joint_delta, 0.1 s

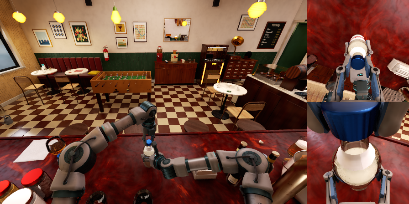R joints 106 29 -116 117 -154 48 -86, 560 6 121, 75 44 -50, 50 -87 -1, 67. L joints 112 6 -96 60 -70 98 -104, 553 1 235, 0 1 -100, 37 -93 -1, 31. Torso joints 527. Base. Camera 81 -5 775, 86 -4 -51, -4 -100 0

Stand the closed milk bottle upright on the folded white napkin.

R505507498502503481490490 L498502500506498499487469 B500500500
